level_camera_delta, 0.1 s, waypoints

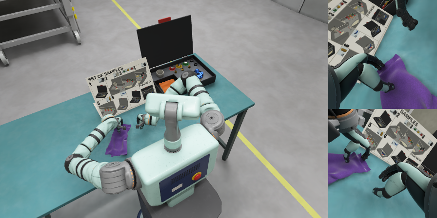R -150 1113 855, -22 98 -3, -36 -5 93, 30, tips 13 19 104, 18 60 105, 4 61 105. L -280 1157 870, 3 100 0, -3 0 -100, 51, tips 12 -7 104, 18 -71 105, 3 -71 105. Base. Camera 1180, 0 75 66, 100 0 0

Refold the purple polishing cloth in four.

R500500500500500500501t500499500i500500500m500501500 L500505500500501499501t500500500i500501500m500501500 B500501500
